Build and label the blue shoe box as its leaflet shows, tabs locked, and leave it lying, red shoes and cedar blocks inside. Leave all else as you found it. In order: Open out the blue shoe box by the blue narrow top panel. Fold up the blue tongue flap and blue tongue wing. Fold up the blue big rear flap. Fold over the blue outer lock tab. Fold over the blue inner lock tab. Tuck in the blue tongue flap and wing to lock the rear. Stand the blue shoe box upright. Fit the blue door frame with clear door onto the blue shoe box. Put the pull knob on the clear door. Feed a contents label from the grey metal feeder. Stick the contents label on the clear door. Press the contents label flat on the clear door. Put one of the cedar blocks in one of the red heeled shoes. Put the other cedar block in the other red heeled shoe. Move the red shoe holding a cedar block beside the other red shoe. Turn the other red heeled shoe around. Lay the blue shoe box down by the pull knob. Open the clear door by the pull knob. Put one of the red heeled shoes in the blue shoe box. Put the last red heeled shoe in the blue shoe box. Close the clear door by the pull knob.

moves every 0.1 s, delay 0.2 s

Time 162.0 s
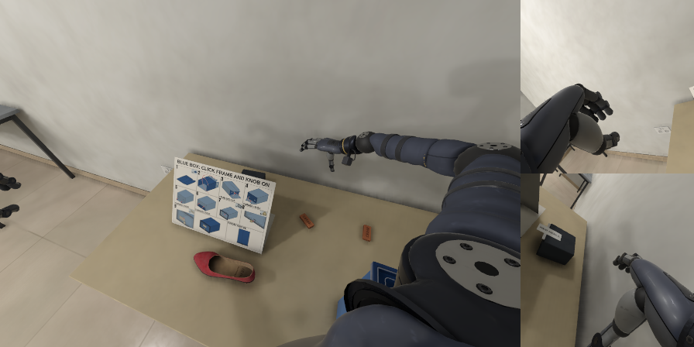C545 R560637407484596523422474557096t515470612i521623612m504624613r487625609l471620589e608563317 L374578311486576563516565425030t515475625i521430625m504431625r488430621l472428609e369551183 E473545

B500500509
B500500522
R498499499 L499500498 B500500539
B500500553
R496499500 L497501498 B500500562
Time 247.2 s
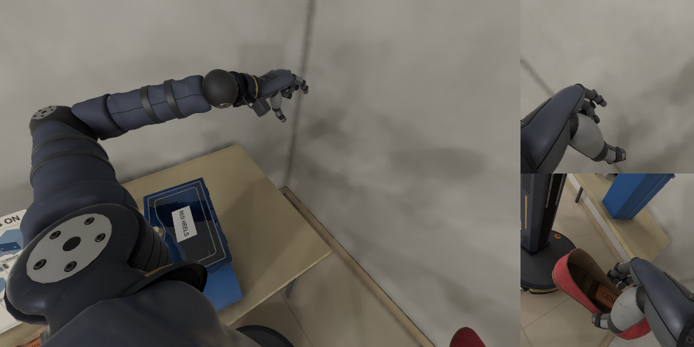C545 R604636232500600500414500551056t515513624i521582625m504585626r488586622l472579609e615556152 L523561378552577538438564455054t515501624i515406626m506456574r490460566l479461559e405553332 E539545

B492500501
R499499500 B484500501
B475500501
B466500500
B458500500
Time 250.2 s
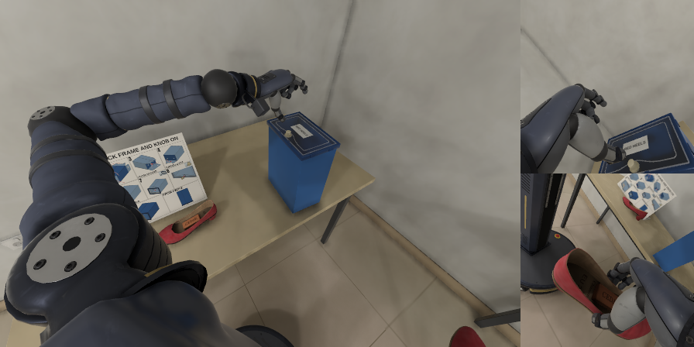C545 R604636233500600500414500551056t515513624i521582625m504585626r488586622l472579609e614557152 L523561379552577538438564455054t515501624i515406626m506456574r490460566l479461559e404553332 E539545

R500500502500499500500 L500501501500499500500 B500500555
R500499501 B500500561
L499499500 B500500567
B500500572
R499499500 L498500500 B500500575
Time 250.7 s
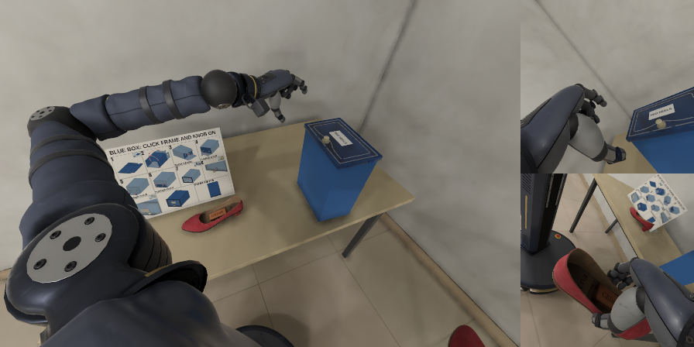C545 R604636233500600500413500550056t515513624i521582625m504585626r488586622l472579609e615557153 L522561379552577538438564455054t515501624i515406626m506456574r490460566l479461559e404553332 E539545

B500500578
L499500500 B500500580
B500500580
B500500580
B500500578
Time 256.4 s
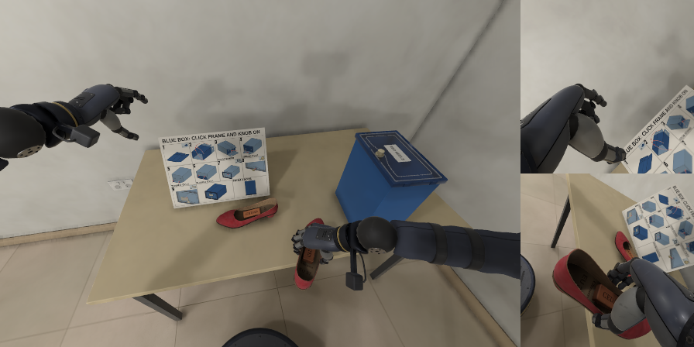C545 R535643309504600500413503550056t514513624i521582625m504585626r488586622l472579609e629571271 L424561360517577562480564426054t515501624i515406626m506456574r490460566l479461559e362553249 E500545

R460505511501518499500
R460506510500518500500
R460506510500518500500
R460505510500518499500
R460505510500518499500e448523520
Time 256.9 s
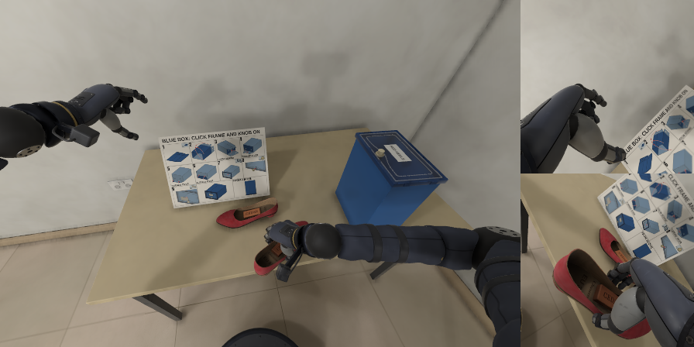C545 R512646315504600499436503577056t514513624i521582625m504585626r488586622l472579609e610589288 L424560360517577562480564426054t515501624i515406626m506456574r490460566l479461559e362553249 E500545

R460506510501517499500e447520517
R460506510501517499500e446519512
R460505510500517499500e445516508
R460505510500517499500e444512505
R460505510500518499500e444510502
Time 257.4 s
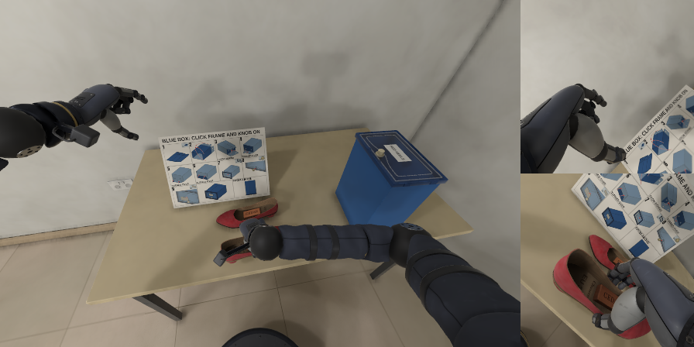C545 R490650320505600497465504594056t514513624i521582625m504585626r488586622l472579609e581603297 L424561360517577562480564426054t515501624i515406626m506456574r490460566l479461559e362553249 E500545

R462505509500517500500e447507499
R475503505500510500500
hold
R501499500
hold
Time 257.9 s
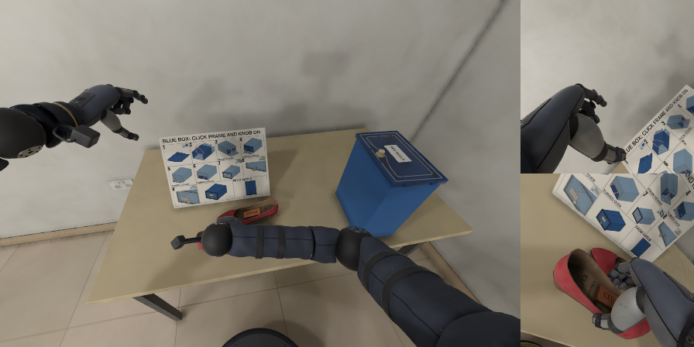C545 R473653324506600495491506599056t514513624i521582625m504585626r488586622l472579609e554607298 L425561360517577562480564426054t515501624i515406626m506456574r490460566l479461559e363553249 E500545

hold
hold
R499518500
R500534499500499499500t503536491
R501530498
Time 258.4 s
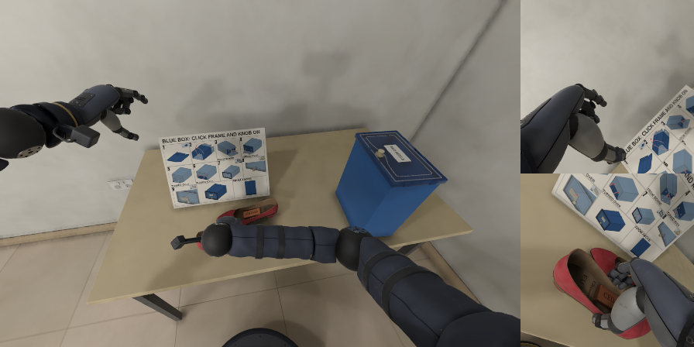C545 R473654325505600496491505599056t514513624i521582625m504585626r488586622l472579609e554608298 L425561360517577562480564426054t515501624i515406626m506456574r490460566l479461559e362553249 E500545

R500516499500499500500
R500507500
hold
hold
hold
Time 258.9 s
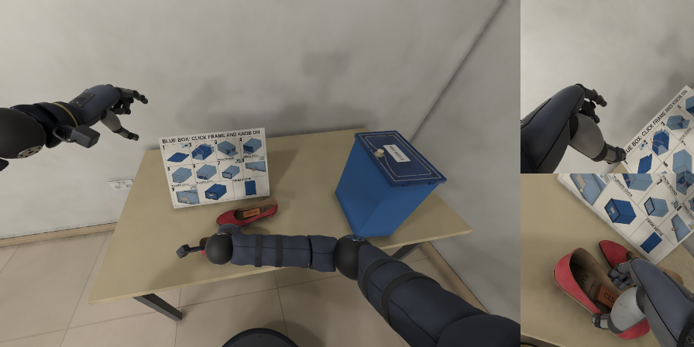C545 R472664325506600496489505599056t515512624i520582625m504585626r488585622l472579609e553611295 L424560360517576562480564426054t515501624i515406626m506456574r490460566l479461559e362553250 E500545

R500505500t501519497i500489499m500494499r500498500
Rt500501500i500501500m500500501r500501500
Rt500499500i500502500m500502500r500502500l500502500
Rt500499500i500504500m500503500r500504500l500503500
Rt501498500i500504500m500504500r500504500l500505500
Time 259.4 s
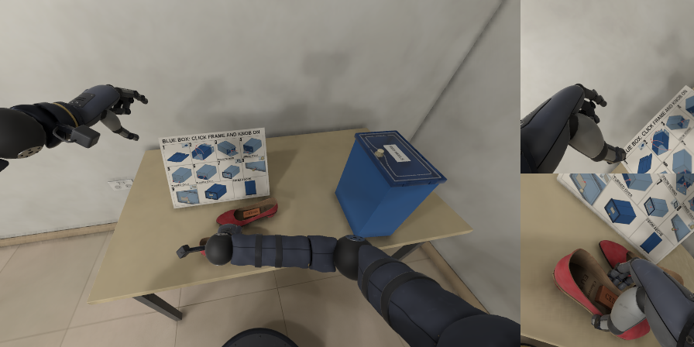C545 R472665325506600496489505599059t515510624i520582625m503585626r487586622l472579609e553611295 L424561360517577562480564426054t515501624i515406626m506456574r490460566l479461559e362553250 E500545

Rt501491500i500507500m500508500r500508500l500510500
Rt500488500i500510500m500511500r500510500l501511498
Rt500492500i500507500m501506500r500506500
Rm501501500r500500499l500504499
Rt500501500r500498500l500501500
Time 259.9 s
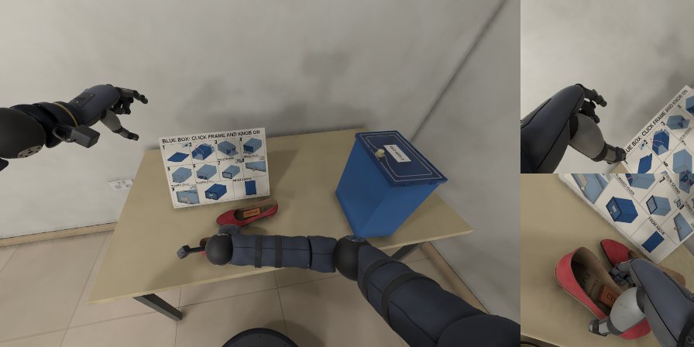C545 R472665324506600495489505599080t515499624i520593626m503596626r487597622l473592608e553611295 L424561360517577562480564426054t515501624i515406626m506456574r490460566l479461559e362553250 E500545

Rl500502500
hold
R501488500e501495506
R500469500e502489511
R500455500e500486513
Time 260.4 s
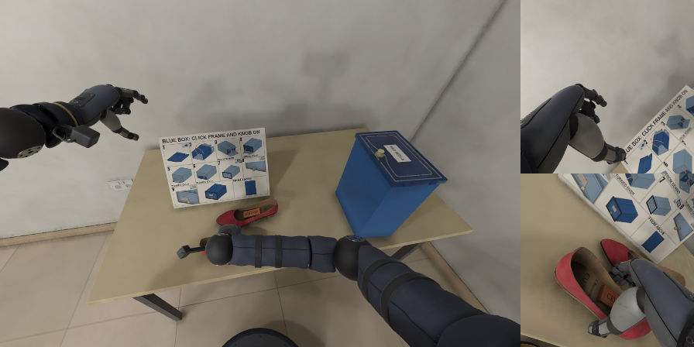C545 R473665324506600495489506599080t515499624i520594625m504595626r487595622l473594608e553611295 L424561360517577562480564426054t515501624i515406626m506456574r490460566l479461559e362553250 E500545

R500452500e499485512
R500463499e498488509
R500483499
R500497500
hold
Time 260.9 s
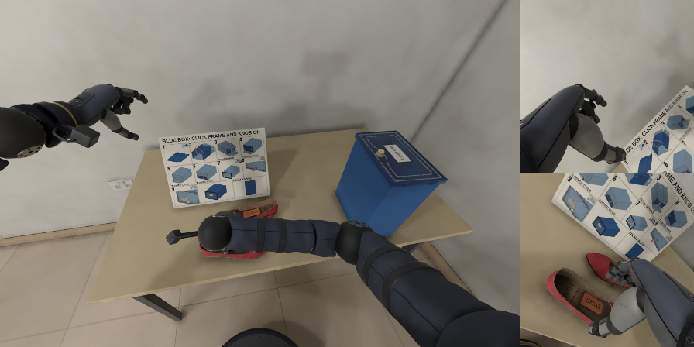C545 R473644324506600495489505599080t515499624i520594625m504595626r487595622l473594608e553605301 L425561360517577562480564426054t515501624i515406626m506456574r490460566l479461559e362553250 E500545

hold
Li500499500m500500501
Lt500503500i502496500m499500512r500501505l500500502
Lt500507500i504492500m498490532r499498525l502504512
Lt500510499i505490499m498461546r497473550l499490538
Lt501508499i504493499m498441536r498439548l493458546
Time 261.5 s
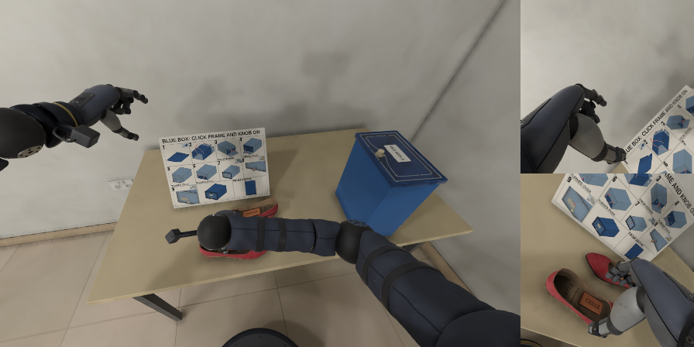C545 R473644324506600495489505599080t515499624i520594625m504595626r487595622l473594608e553604301 L425561360517577562480564426056t515501624i515405626m506457578r490460567l479461560e362553250 E500545

Lm500457517r499441527l491437529
Lm500476501r500466505l494450505
Lm500489499r500484498l499475494
Ll501491496
Ll501495498
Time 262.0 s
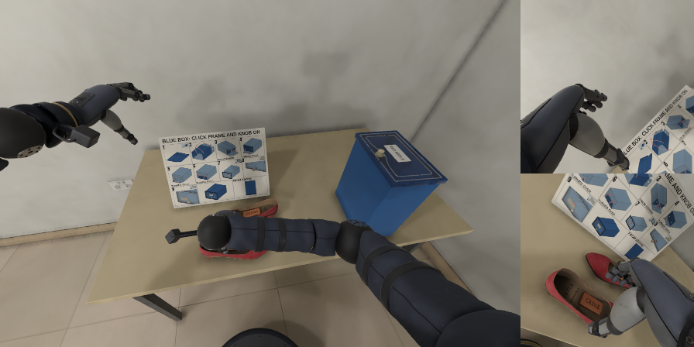C545 R473644324506600495489506599080t515499624i520594625m504595626r487595622l473594608e553604301 L424561360517577562480564426096t515512623i521396625m504401626r488401623l472407607e362553250 E500545

Ll500497498
hold
R510493504502499501500 L507508500498499500500t499491501i500508500m500509500r500508500l500505502
R527482510505499501500 L521524501494496501500i500510500m500512500r500512500l500505503
R539475515507499501500 L531535502492494502500t500492501i500505500m500505500
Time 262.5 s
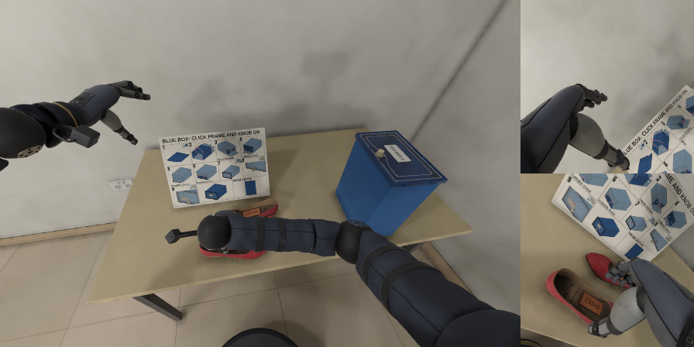C545 R473644324506600495489506599080t515499624i520594625m504595626r487595622l473594608e553604301 L424561360517577562480564426096t516512623i521396625m504394625r487393622l473399604e362553250 E500545

R543474517508498502500 L534537503491494503500t500498500m500501500l499500500
R542473517508498502500e546484503 L533537503491494502500t500494501i500503501m500501500
R541473515508498501500e545482500 L532537502491494502500t500498500i500502500m500504500
R540473515508498501500e545483496 L531538502491494502500t500496500i500502500m500501500
R541474516507498502500e545483491 L531537502491494501500t500501500m500502500
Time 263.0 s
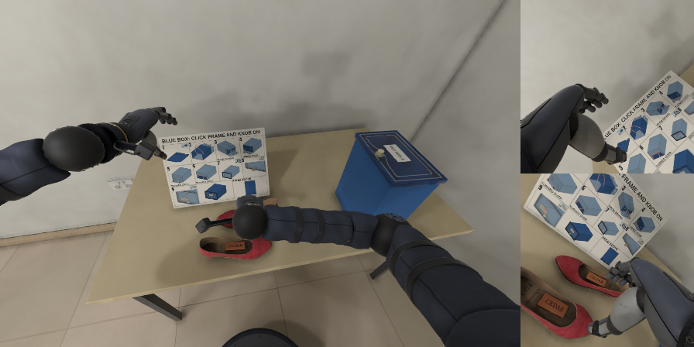C545 R491632332503600508486492599080t515499624i520594625m504595626r487595622l473593608e573599302 L439578361509585552486552416083t515502625i521404626m504403625r487405622l472404607e366556265 E500545

R542474516507498502500e545482488 L532538502491495501500m500501500
R541473516508498502500e544481485 L532537502491495501500t500502500
R541473515508499502500e542480481 L532537502491494501500e529513535
R541473515508499502500e541479478 L531537502491494500500e532514532
R540472514508498502500 L531538502491494500500e532517528
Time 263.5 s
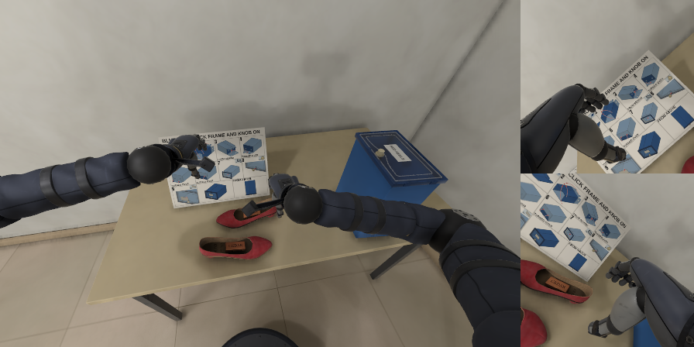C545 R514616342499597523483477596080t515499624i520594625m504595626r487595622l473593608e598589297 L456599361502593537495537407080t515500625i521406626m504406625r487405622l472404606e379563286 E500545

R539470513508498502500 L531538502491494500500e534519525
R539469512508498502500 L531537502491494500500e535519522
R538468511508498502500 L531537502491494499500e535518519
R537466510508498502500 L531537502492494499500e536518516
R537465510508498503500 L531538502492495499500e538518514
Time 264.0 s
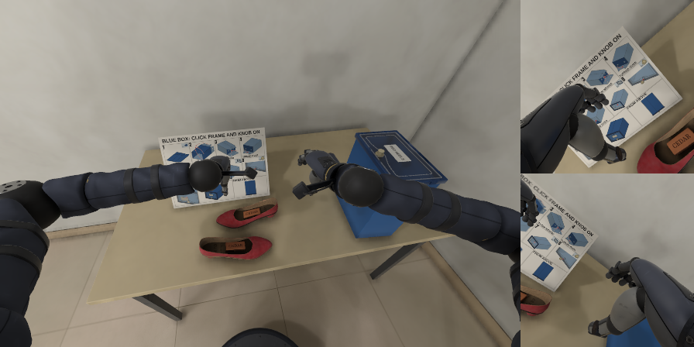C545 R536600350495593538481462591080t515499624i520594625m504595626r487595622l473593608e620577283 L473621362499598520506520402080t515501625i521406626m504406625r487405622l472404606e398572302 E500545

R536465509508499503500 L531538502491495499500
R535464508508499502500 L530537502491494499500
R535463508508498502500 L523528501494495499500
R535463507507498503500 L511513501497498499500
R534463507508498503500
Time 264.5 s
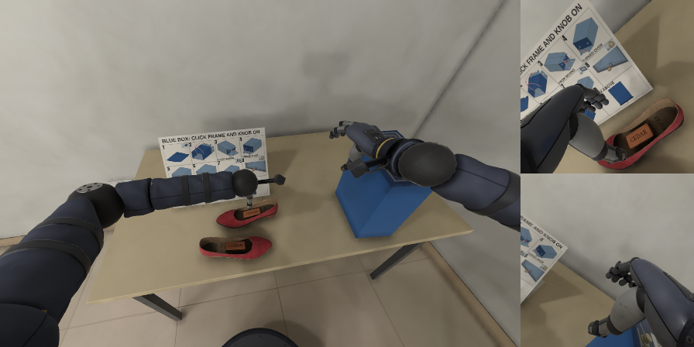C545 R556581356489585551480448583080t515499624i520594625m504595626r487595622l473593608e632565265 L490642362499600502517502401080t515501625i521406626m504406625r487405622l472404606e419583309 E500545

R534463507508498503500
R527472506506499502500
R513486503
hold
R500501501500500500500
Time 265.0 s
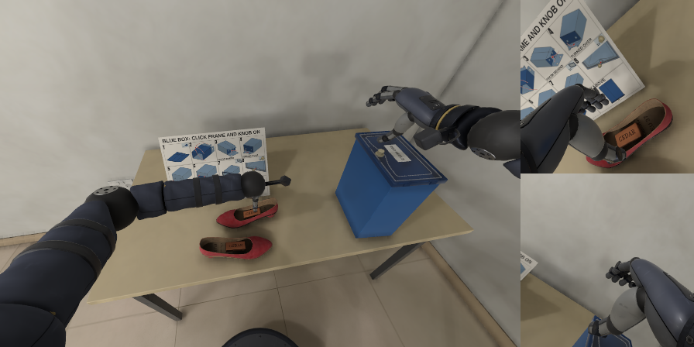C545 R574561360483577562480436574080t515499624i520594625m504595626r487595622l473593608e637557251 L493645363500600500519500402080t515501625i521406626m504406625r487405622l472404606e423585309 E500545

R499501500
hold
L500500499
hold
R499501500
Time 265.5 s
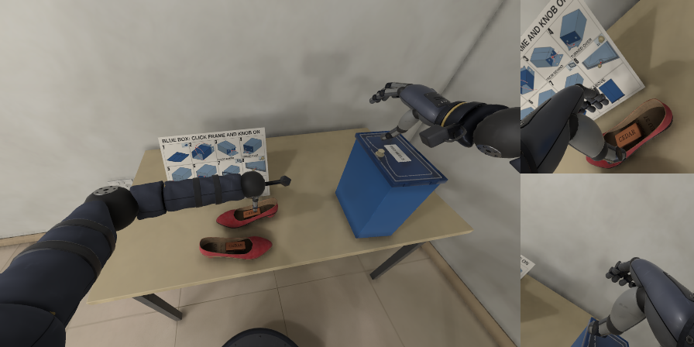C545 R575561360483577562480436574080t515499624i520594625m504595626r487595622l473593608e637557251 L493645363500600500519500402080t515501625i521406626m504406625r487405622l472404606e423585309 E500545

hold
hold
hold
L500516497500501500500
L500532495500502500500
L501533496e503513495
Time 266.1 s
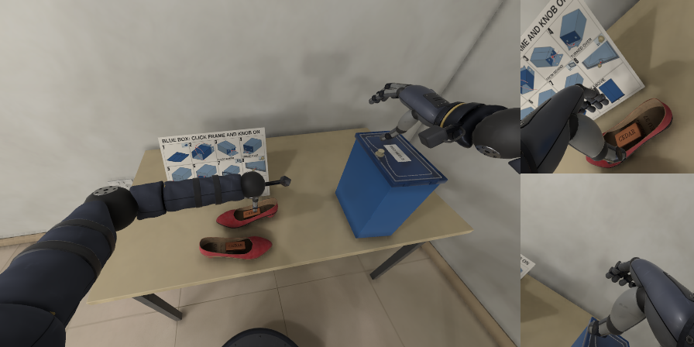C545 R575561360483577562480436574080t515499624i520594625m504595626r487595622l473593608e637557251 L493645362500600500519500402080t515501625i521406626m504406625r487405622l472404606e422585309 E500545

R500500500 L500526498501501500500e504509497
L500523499
L500521500
L500512500
hold
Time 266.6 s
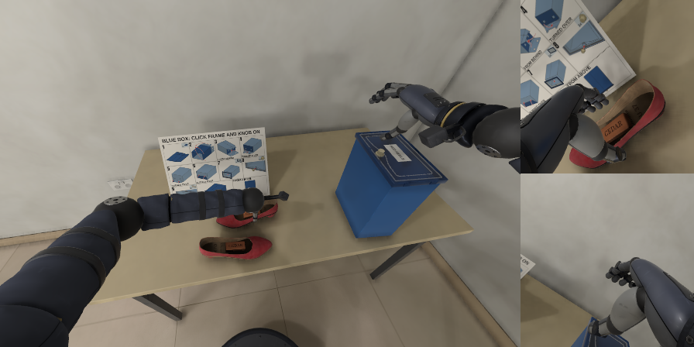C545 R575561360483577562480436574080t515499624i520594625m504595626r487595622l473593608e637557251 L493661361500600500516500401080t515501625i521406626m504406625r487405622l472404606e424591306 E500545

L500500500
hold
Lt500497500i500503500m500504500r500503500
Lt500496500i500504500m500505500r500504500l500501501
Li500504500m500505500r500504500
Lt500497500i500504500m500505500r500504500l500503501
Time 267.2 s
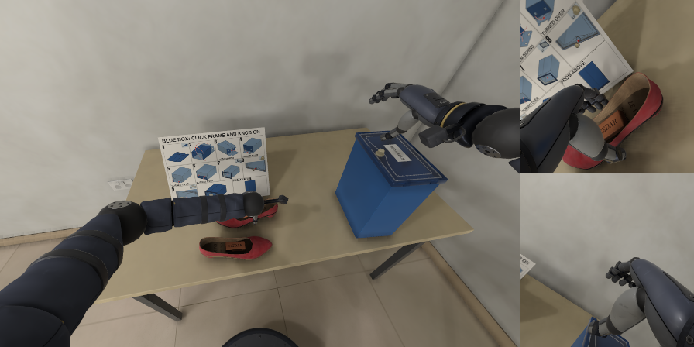C545 R575561360483577562480436574080t515499624i520594625m504595626r487595622l473593608e637557251 L493664361500600500516500401078t515500625i521407626m504407625r487406622l472404606e425593306 E500545

Lt500497500i501504500m500505500r500504500l500505502
Lt500497500i501504500m500505500r500504500l500506501
Lt500497500i500504500m500505500r500504500l500505500
Lt500497500i500505500m500505500r500505500l500504500
Lt500497500i500505500m500499500r500505500l500505500
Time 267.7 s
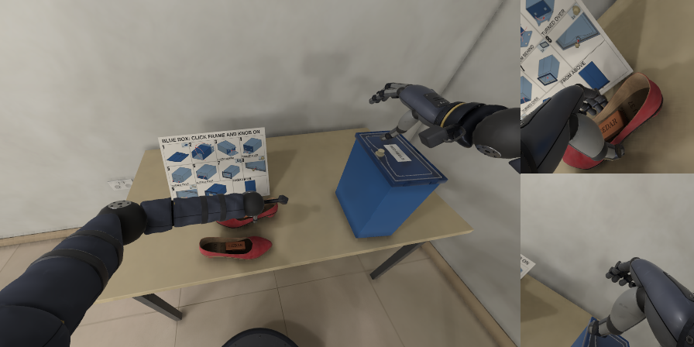C545 R575561360483577562480436574080t515499624i520594625m504595626r487595622l473593608e637557251 L493664361500600500516500401065t515494625i521414625m504415625r488413622l473413609e425593306 E500545

Lt500501500i500505500m500499500r500505500l500506500
Li500505500r500505500
Lt500493500i500503500m500503500r500501500
Lt501477498i500508499m500507499r500502499
Lt502463493i499515497m500510498r500504499
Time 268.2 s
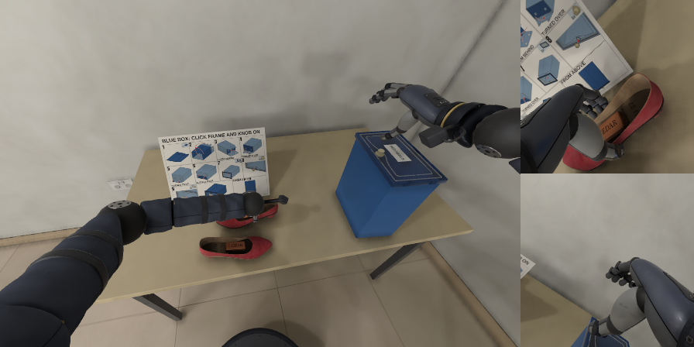C545 R575561360483577562480436574080t515499624i520594625m504595626r487595622l473593608e637557251 L493664361500600500516500401062t515495625i521420626m504416625r487419622l473420609e425593306 E500545

Lt502463493i499518497m500509498
Lt502462492i499521496m500512498l500503500
hold
hold
L500491500
